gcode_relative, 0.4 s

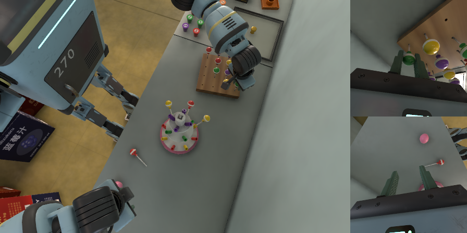R 411 -345 1008, 0 -1 -100, -87 49 0, 50. L 634 225 885, 14 15 -98, -75 66 0, 25. Base. Camera 532 -232 1609, -13 29 -95, 93 37 -1

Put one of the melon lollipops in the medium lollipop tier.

T2 G91 G1 X-6.7 Y-15.6 Z55.7 A-2.1 B2.3 C-0.1 S19.4
